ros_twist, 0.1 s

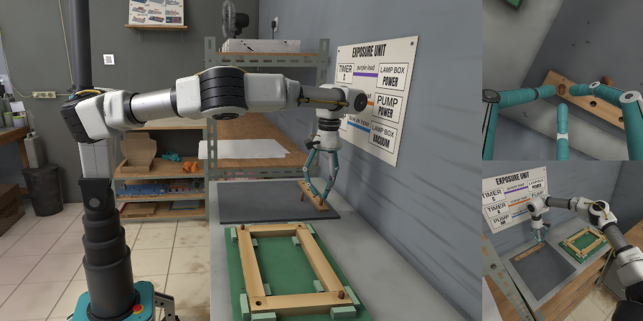R 699 -296 928, 0 0 -100, 16 99 0, 21, tips 0 -17 199, 14 9 200, -14 8 200. Base. Camera 228 -1053 1307, 25 92 -30, 96 -26 1

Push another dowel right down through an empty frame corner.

twist: {linear: {x: 0.002, y: -0.004, z: -0.029}, angular: {x: 0.00, y: 0.00, z: 0.00}}
gripper: {position: 0.019}
thumb: {thumb_x: 0.000, thumb_y: 0.017, thumb_z: -0.005}
index: {index_x: -0.025, index_y: -0.018, index_z: -0.010}
middle: {middle_x: 0.027, middle_y: -0.015, middle_z: -0.010}
cmd_vel: {linear: {x: 0.000, y: 0.000}, angular: {z: 0.00}}
